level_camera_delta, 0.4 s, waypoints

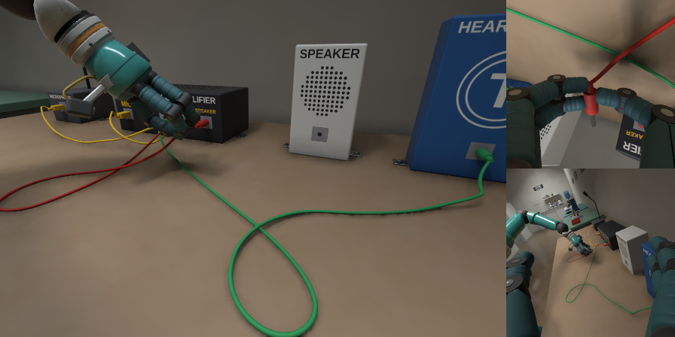R 345 -174 175, -83 7 56, 55 29 78, 126, tips 0 -75 146, 12 74 147, -12 74 147. L -106 107 372, 59 78 21, -66 32 68, 6, tips 0 13 129, 12 -10 130, -12 -11 131. Base. Head 23 24. Camera 169, 0 41 91, 100 0 0

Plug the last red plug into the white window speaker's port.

R500500500500500500500 L657516474456494500494t500482488i500514492m500517489 B500500500
